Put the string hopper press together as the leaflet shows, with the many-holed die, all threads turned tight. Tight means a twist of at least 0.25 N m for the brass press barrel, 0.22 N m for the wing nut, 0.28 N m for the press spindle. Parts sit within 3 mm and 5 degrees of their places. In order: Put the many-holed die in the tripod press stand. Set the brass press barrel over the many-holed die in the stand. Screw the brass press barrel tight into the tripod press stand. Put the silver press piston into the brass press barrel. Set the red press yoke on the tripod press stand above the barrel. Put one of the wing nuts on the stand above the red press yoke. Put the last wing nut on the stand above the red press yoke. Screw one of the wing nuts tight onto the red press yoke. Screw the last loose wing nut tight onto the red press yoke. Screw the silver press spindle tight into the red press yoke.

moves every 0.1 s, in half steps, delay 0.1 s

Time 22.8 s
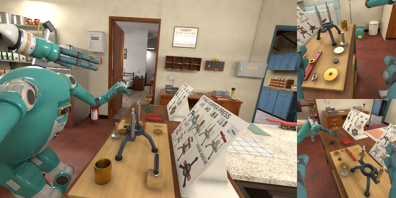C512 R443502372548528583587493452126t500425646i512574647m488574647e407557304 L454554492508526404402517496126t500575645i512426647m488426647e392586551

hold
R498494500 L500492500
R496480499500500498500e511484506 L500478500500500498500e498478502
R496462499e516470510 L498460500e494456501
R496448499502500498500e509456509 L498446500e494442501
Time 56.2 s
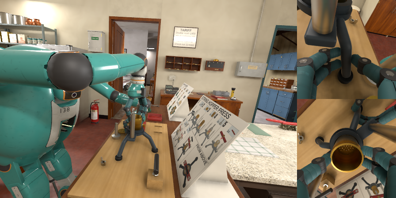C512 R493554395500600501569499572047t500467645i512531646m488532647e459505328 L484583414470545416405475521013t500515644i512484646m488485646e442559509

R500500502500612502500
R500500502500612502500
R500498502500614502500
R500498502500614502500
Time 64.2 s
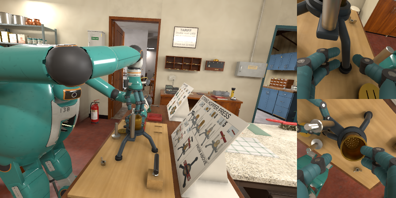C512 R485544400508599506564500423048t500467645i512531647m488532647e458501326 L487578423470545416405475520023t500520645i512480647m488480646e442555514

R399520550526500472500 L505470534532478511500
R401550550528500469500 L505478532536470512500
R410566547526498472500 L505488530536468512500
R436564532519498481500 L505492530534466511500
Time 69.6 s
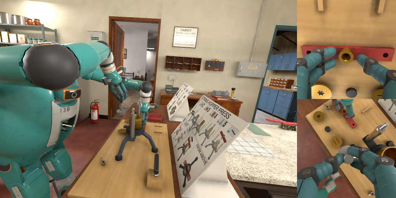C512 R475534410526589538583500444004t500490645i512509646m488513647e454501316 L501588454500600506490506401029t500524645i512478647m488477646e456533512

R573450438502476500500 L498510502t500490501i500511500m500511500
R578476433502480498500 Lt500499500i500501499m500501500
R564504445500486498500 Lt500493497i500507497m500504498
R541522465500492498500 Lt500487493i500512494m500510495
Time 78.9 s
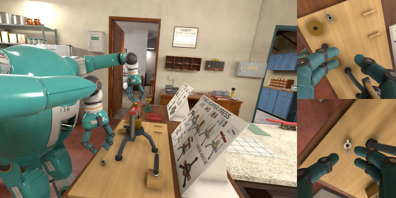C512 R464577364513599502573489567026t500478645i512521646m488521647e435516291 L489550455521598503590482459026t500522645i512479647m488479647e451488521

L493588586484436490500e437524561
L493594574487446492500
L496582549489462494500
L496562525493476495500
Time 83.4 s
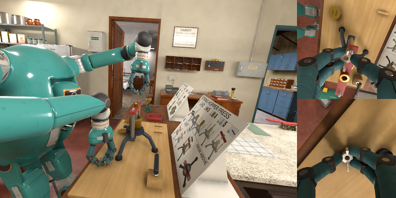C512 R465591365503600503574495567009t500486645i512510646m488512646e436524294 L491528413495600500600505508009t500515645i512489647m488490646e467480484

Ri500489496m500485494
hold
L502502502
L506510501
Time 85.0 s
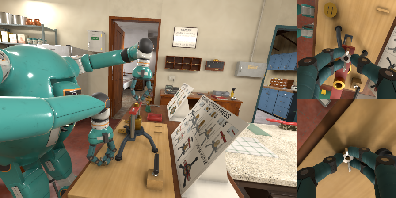C512 R465591365503600504574495567007t500487644i512509646m488513646e436524294 L494536413496600501600504508009t500515645i512489647m488490646e469484482

hold
hold
R500494500 L502502500
R500480498m500484493 Lt500490496i500508497m500507497
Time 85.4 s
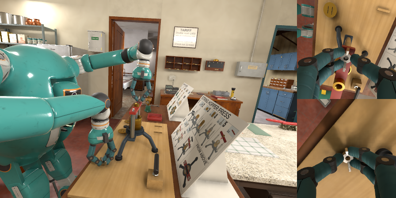C512 R465591365503600504574495567007t500487644i512509646m488513646e436524294 L494536413496600501600504508009t500515645i512489647m488490646e469485482

R498440488500510500500 Lt500497499i500503499m500503499
R497398480500520500500 L500496500t500501500i500499500m500499500
R503380481498528500500e496424485 L500480500t500503500i500498500m500498500
R512378486498532502500 L497460507498500498500t500503500i500497500m500497500
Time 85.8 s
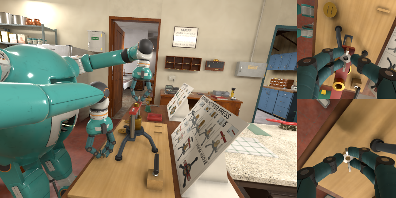C512 R465575362504600503580495559007t500487644i512509646m488513647e434512291 L494536413496600501600504508012t500516646i512487647m488488647e469484482

R525378494500536502500 L483440535487494492500t500504500i500496500m500496500
R537382502500538500500 L465442562476488488500i500495500m500495500
R547386515500538500500 L454496566465484485500t500511500i500488500m500487500
R556392523500536502500 L451562550461482484500i500488500m500487500
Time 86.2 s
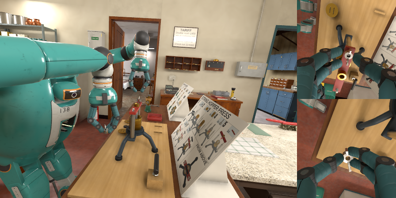C512 R470551361505600502592495538007t500487644i512509646m488513647e436502292 L491525419502600491599500512018t500520646i512484647m488485647e464480495

R568406534500534502500 L460594529459482484500
R574422543498530500500e545444570 L470598513457482486500
R562456547498520498500e535448565 L476602504456484489500e446558579
R545484543500512498500e526472551 L481606497456484489500
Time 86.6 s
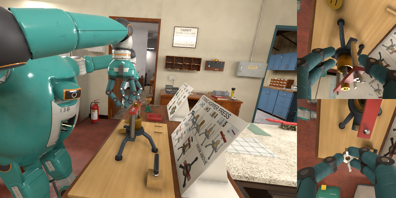C512 R486529369504600501599496512007t500487644i512509646m488513647e447488308 L482545426518589459596494529040t500529646i512473647m488472647e449494525

R524500527 L486612490456486489500
L491616483458488490500
L495596483468492493500
L499570484481494497500
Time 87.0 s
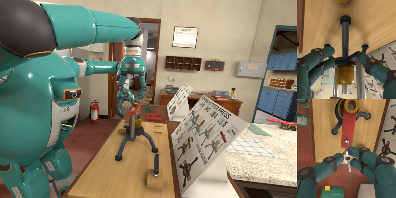C512 R490529374504600501600496508007t500487644i512509646m488513647e449487312 L480566424528573437592498539040t500529646i512472647m488472647e444508532

L503538491491496497500
L502514498
R500500500 L500504500500500500500
hold
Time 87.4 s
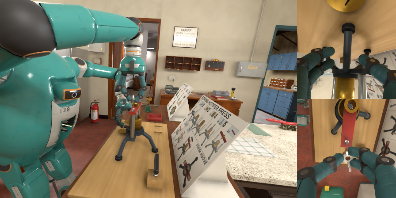C512 R490529374505600501600495508007t500487644i512509646m488513647e449487311 L480575421531566432591500541040t500529646i512472647m488472647e442519532

hold
R501508508498502498500
R500516514497502496500t500515493i500490496m500483492
R501518516497500496500
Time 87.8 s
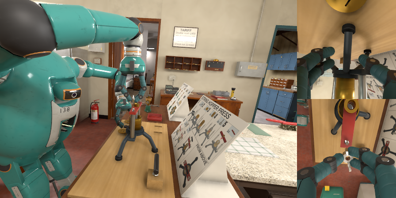C512 R491529374505600500600495508007t500487644i512509646m488513647e449488312 L480575421531566432591500541040t500529646i512472647m488472647e442519532

R500518514
R500518510500500498500
R499518506500500498500
R500514502
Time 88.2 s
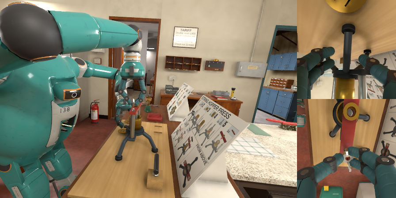C512 R491534378507600499599493508007t500487644i512509646m488512646e451490314 L480575421531566432591500541040t500529646i512472647m488472647e442519532

R500510500
R500508498
R501508496
R502508498
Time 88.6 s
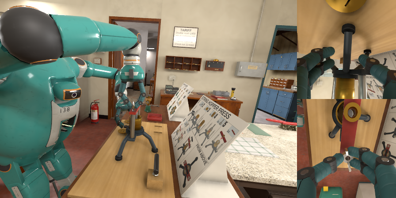C512 R491536378508600499599492508007t500487644i512509646m488512646e451491313 L480575421531566432591500541040t500529646i512472647m488472647e442519532

R500508500
Rt500513494i500493497m500485493
R500502500
Rt500511495i500494497m500487494
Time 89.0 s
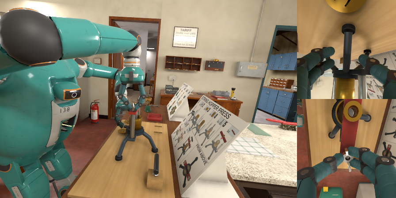C512 R491537378508600499599492508008t500486645i512510646m488512646e451491313 L480575421531566432591500541040t500529646i512472647m488472647e442519532

Rt500510496i500495498m500488495
hold
hold
R500500498
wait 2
R500504498 L505508491t500497499i500503499m500502499
Rt500509496i500495498m500490496 L509516480t500493498i500506498m500505499
Rt500503499i500498500m500496499 L512522476500498500500t500497499i500503499m500502499e519524479
R500500498498500502500t500499500i500501500m500501500 L514522473t500494499i500505499m500505499
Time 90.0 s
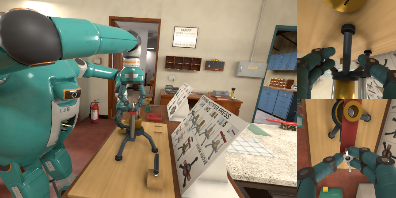C512 R491537378508600499599492508008t500487645i512510646m488513646e451491313 L481577419531566432591500541036t500527645i512475646m488474646e444521530

R505494503502500510500t500498500i500502500m500502500 L510518476t500496501i500505501m500505501
R507488509502500516500t500497500i500503500m500503500 L509516480500498500500t500491501i500510501m500510501
R506488509504500510500t500496500i500505500m500504500 L506510487t500491501i500510501m500510501
Rt500489500i500513500m500510500 L503506493t500497500i500501500m500502500
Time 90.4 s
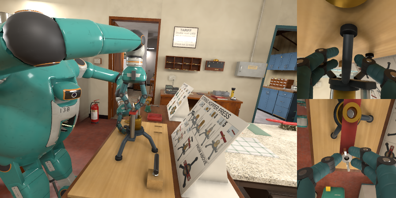C512 R491536378501600500600499508013t500483645i512511646m488515647e452491315 L483581414532566432591500542024t500521645i512480646m488479647e447527526

Rt500491500i500512500m500509500 Lt500494497i500504498m500504498
R500500500m500507500 Lt500488494i500509496m500508496
Rt500498500 Lt500483492i500513495m500512495
hold
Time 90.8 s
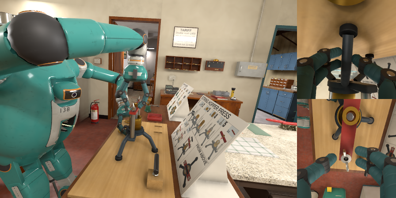C512 R492535379500600500600500508033t500474645i512524646m488524647e452491316 L484582413532566432590500543013t500516644i512486646m488485645e447528525

Lt500484493i500513495m500511496
hold
R503500504
R513500518500498500500 L500500500t500483493
R525500530
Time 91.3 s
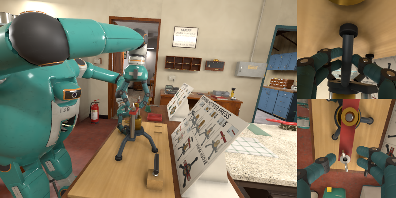C512 R492535380500600501600500508034t500474645i512525646m488525647e453491316 L484582413532566432590500543013t500516644i512486646m488486645e447528525

R542500522498498500500
R551498502500496500500
R545498479i500501500
R530500459500498498500t500503500
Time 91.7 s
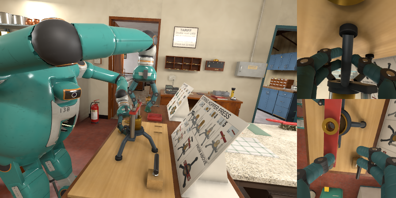C512 R502535382499600501599501511037t500471646i512525646m488525647e456491324 L484582413532566432590500543012t500515644i512486646m488486645e448528525

R504502449500496498500
R478502451t500503500
R457502470500496500500
R446502494
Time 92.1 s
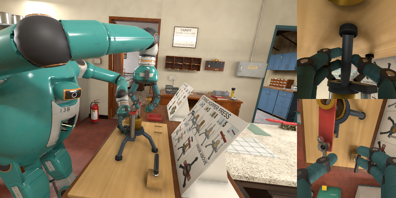C512 R499535373500600501599500513032t500477645i512526646m488525647e452492315 L484582413532566432590500543012t500515644i512486646m488486645e447528525

R453502524498496500500t500497501
R468500543t500496501
R496500553500496500500
R522500549t500496500
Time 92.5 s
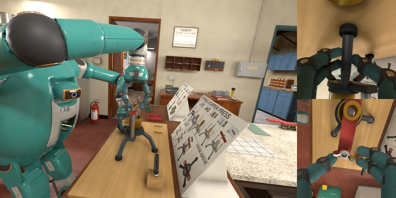C512 R492536378500600500599500515034t500475646i512526646m488525647e452492315 L484582413532566432590500543012t500515644i512486646m488486645e447528525

R541500530500498500500
R552500506500498500500
R545500479502498500500t500503500
R530500457502496500500t500504499
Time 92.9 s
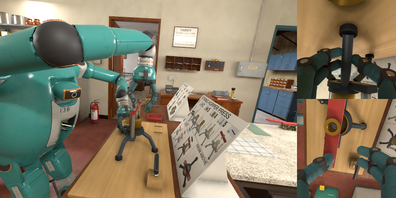C512 R502536382500600500598500517040t500469646i512526646m488525647e456492324 L484582413532566432590500543012t500515644i512486646m488486645e448528525

R506500448500496498500t500505499
R480500451t500505499
R459502468500496500500
R448502492
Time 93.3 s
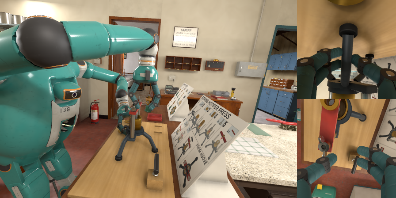C512 R500536374500600500598499519032t500476645i512526646m488525647e454492318 L484582413532566432590500543012t500515644i512486646m488486645e447528525

R453502522498496500500t500497501
R466500542t500496501e506490515
R494500552500498502500t500495501e516492536
R520500549502496502500
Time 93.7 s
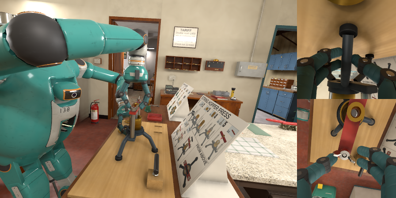C512 R492536379500600499598500522034t500475645i512526646m488525647e452491315 L484582413532566432590500543012t500515644i512486646m488486645e447528525

R541500530
R552500508500498498500
R546500481500498498500
R532500459500496498500t500504500
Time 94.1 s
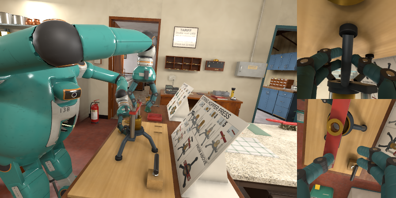C512 R501536383500600500597500524039t500470646i512526646m488525647e456492324 L484582413532566432590500543012t500515644i512486646m488486645e448528525

R508502448
R480502449500496500500t500504500
R458502466t500501500
R448502492500496500500t500499500
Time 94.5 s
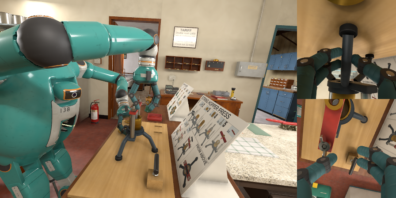C512 R499536373500600500596500527032t500477645i512526646m488525647e453492316 L484582413532566432590500543012t500515644i512486646m488486645e447528525

R453500522
R466500542t500497500
R492500552500496502500t500496500
R518500550
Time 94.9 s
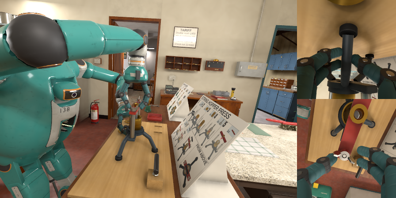C512 R492536381500600500596500529035t500474645i512526646m488525647e453492318 L484582413532566432590500543012t500515644i512486646m488486645e447528525

R541500532500498500500t500498500
R552500508500496498500
R546500481t500502500
R532500459500498498500t500504499
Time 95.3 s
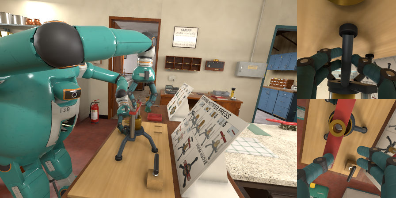C512 R501536383500600500595500532039t500469646i512526646m488525647e456492325 L484582413532566432590500543012t500515644i512486646m488486645e448528525

R508502448500498500500t500505499
R482502448500496500500t500504499
R458502466
R448502490500496500500t500502501i500496500m500495500
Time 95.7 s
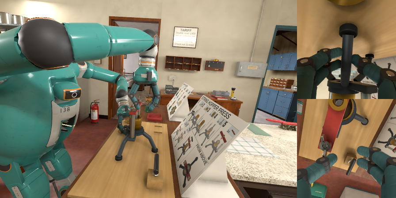C512 R500536374500600500594500533032t500476644i512526646m488525647e454493319 L484582413532566432590500543012t500515644i512486646m488486645e448528525

R454500519t500502501
R467500538500504502500t500503501i500496500m500495500
R484502527500536502500t500503501i500496501m500495500e504490512
R495504509500572502500t500501501i500496501m500499500
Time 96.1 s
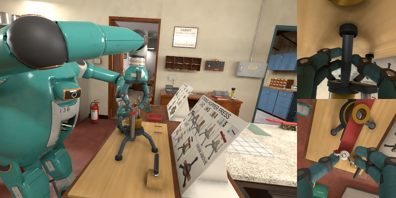C512 R492537379500600500597500524024t500480645i512521646m488520647e452492316 L484582413532566432590500543012t500515644i512486646m488486645e447528525

R500502500500590500500t500499500i500495500
R502504500500594500500i500494500
R504504499500594500500i500494500
R504504497502594502500i500494500
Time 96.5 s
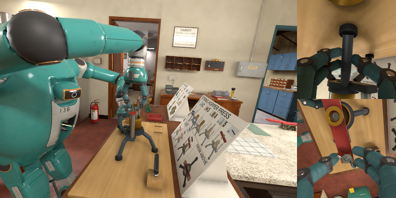C512 R492537379500600500593500464023t500479646i512516647m488520647e452491316 L484582413532566432590500543012t500515644i512486646m488486645e447528525

R503502495502594502500t500501500i500499500m500499500
R503502495500594500500t500507498i500496498m500494498
R503502495500594500500t500513495i500493496m500489496e496486499
R501502496500594500500t500514495i500491496m500488496
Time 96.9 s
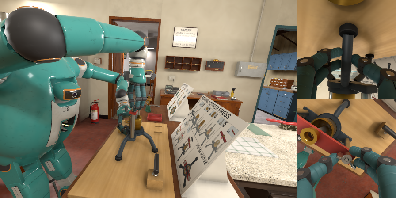C512 R493538378500600500539500408016t500481645i512511645m488518646e452489315 L484582413532566432590500543012t500515644i512486646m488486645e447528525

R501500494500594502500t500507498i500497499m500493498
R501500494500590502500t500507498i500498500m500493499
R499500494500574500500t500509497i500499500m500491498
R499500494500554500500t500512496i500497499m500489497
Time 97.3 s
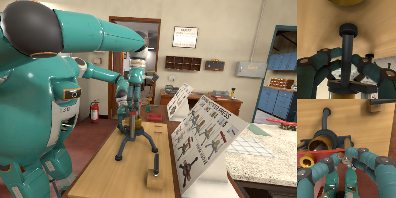C512 R493538377500600500477500403013t500482645i512506644m488518646e451487315 L484582413532566432590500543012t500515644i512486646m488486645e447528525

R499502496500530500500t500514494i500496498m500487495
Rt500516494i500495498m500486495
Rt500516493i500496498m500485494
hold
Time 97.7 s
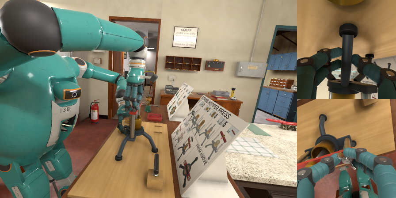C512 R493538377500600500465500406009t500483645i512501642m488518646e451487315 L484582413532566432590500543012t500515644i512486646m488486645e447528525

R499500496500496500500t500512495m500489496
R500500498500468500500t500504499i500501500m500496499
R500496500500444500500t500499500i500502501m500501500
R500482500500458500500t500497500i500504501m500503500
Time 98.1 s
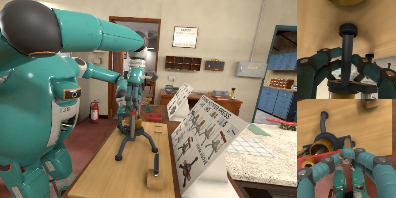C512 R493538377500600500481500402008t500484644i512501641m488516646e451487315 L484582413532566432590500543012t500515644i512486646m488486645e447528525

R500466502500480500500t500495500i500505501m500506501
R502442510500466500500t500494500i500507501m500506500
R501428522498438500500t500496501i500513503
R501442542500424498500t500495501i500517503m500505500
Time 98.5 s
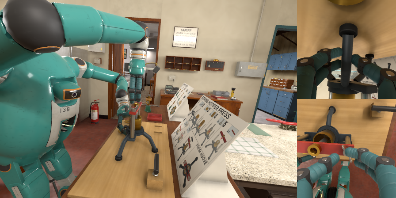C512 R493528378500600500510500400019t500479645i512507643m488522646e451485316 L484582413532566432590500543012t500515644i512486646m488486645e447528525

R501472557500422498500t500496501i500515503e516486548
R501496559500424500500i500511502
R501508559500424500500t500498500
R503516558500422498500
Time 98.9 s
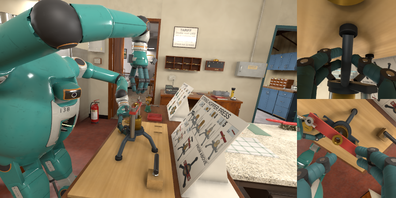C512 R493523392500600500569500428033t500474646i512524646m488525646e455482329 L484582413532566432590500543012t500515644i512486646m488486645e448528525

R503520558500422498500
R502524562500422500500
R502524566500426500500i500501500
R502518562500440498500
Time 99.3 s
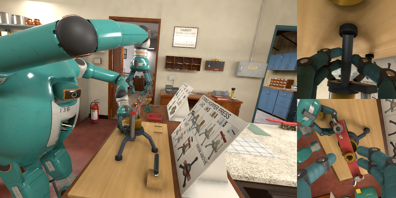C512 R494528404499600500596501471034t500474645i512525646m488525646e458485338 L484582413532566432590500543012t500515644i512486646m488486645e447528525

R500510553502458498500
R501506530502478500500
R501502508500492500500
R500500500
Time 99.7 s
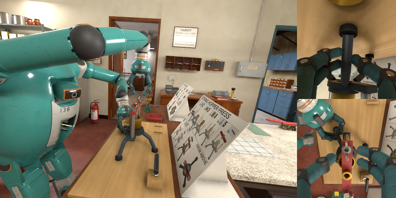C512 R494530413500600500600500498035t500474645i512525646m488525646e460487348 L484582413532566432590500543012t500515644i512486646m488486645e448528525

hold
hold
hold
R503510506
R504522512
